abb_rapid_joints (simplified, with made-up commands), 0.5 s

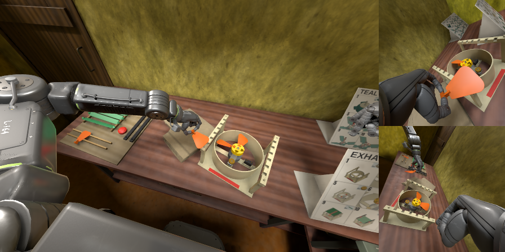R joints -4 134 -13 105 -4 48 110, 440 -346 1144, -3 12 -99, 67 74 7, 0, tips 18 37 68, 14 40 105, 5 37 63, -9 34 55, -19 32 50. L joints 97 54 -108 124 66 -41 45, 460 88 994, -5 -15 -99, -78 63 -5, 5, tips 15 -26 91, 16 -49 92, 6 -38 53, -8 -35 47, -18 -35 43. Torso joints 747. Base. Head 14 49. Camera 129 19 1415, 64 16 -75, 24 -97 0
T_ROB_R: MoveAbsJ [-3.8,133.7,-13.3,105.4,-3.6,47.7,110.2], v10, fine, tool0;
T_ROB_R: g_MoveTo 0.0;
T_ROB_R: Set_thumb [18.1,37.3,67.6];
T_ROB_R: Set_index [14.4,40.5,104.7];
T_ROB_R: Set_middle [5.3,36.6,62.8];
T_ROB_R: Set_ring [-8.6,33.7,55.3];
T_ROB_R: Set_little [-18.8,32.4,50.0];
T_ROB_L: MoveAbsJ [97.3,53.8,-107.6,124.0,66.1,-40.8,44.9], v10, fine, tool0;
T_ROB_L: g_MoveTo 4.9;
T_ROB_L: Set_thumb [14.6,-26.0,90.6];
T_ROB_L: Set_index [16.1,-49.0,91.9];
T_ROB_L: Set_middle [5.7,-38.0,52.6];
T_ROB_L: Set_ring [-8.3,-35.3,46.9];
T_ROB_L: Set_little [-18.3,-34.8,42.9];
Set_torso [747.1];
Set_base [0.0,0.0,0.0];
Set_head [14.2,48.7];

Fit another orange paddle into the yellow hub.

T_ROB_R: MoveAbsJ [-3.6,133.8,-13.3,105.3,-3.5,47.9,110.4], v10, fine, tool0;
T_ROB_R: Set_thumb [18.2,37.5,68.5];
T_ROB_R: Set_index [14.3,40.5,105.0];
T_ROB_R: Set_middle [5.4,36.7,63.2];
T_ROB_R: Set_ring [-8.5,33.6,56.0];
T_ROB_R: Set_little [-19.1,32.5,50.6];
T_ROB_L: MoveAbsJ [88.4,28.5,-97.0,97.2,108.3,-37.7,-13.7], v300, fine, tool0;
T_ROB_L: g_MoveTo 0.0;
T_ROB_L: Set_thumb [15.5,-33.6,87.8];
T_ROB_L: Set_index [17.1,-41.2,87.2];
T_ROB_L: Set_middle [5.7,-38.0,52.5];
T_ROB_L: Set_ring [-8.4,-35.4,46.6];
T_ROB_L: Set_little [-18.0,-34.9,43.0];
Set_torso [745.4];
